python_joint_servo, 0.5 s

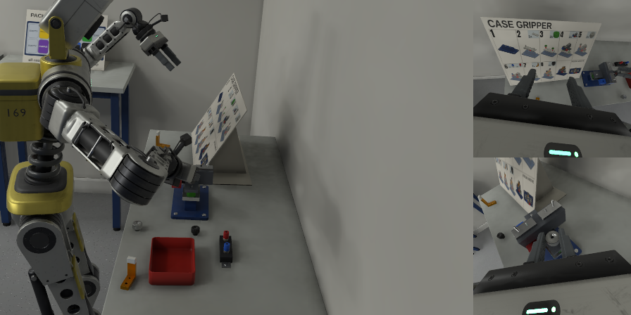R joints 73 64 -107 137 7 -32 -114, 381 -86 125, 56 62 -54, 74 -67 0, 26. L joints -1 66 40 126 -89 87 -1, 393 354 329, 66 -34 -67, -46 -89 0, 62. Torso joints 473. Base. Camera 99 -1420 821, 27 87 -42, 96 -26 8
right.servo_j([1.276, 1.111, -1.876, 2.383, 0.128, -0.564, -1.992])
right.gripper.move(0.026)
left.servo_j([-0.014, 1.147, 0.695, 2.192, -1.560, 1.515, -0.010])
left.gripper.move(0.062)
torso.move(0.473)
base.move(0.000, 0.000, 0.000)

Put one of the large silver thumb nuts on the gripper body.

right.servo_j([1.264, 1.114, -1.876, 2.370, 0.114, -0.551, -1.989])
right.gripper.move(0.017)
